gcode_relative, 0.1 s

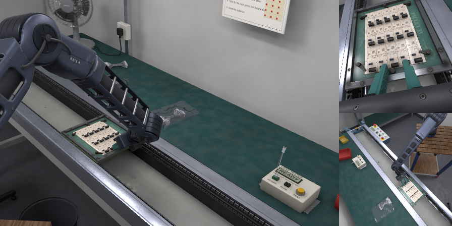R 434 708 20, -52 51 -69, 70 71 -1, 30. Camera 628 -466 853, -1 86 -51, 100 3 3

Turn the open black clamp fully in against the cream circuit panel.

G91 G1 X1.2 Y-1.7 Z4.6 A0.4 B0.2 C-0.2 S29.9
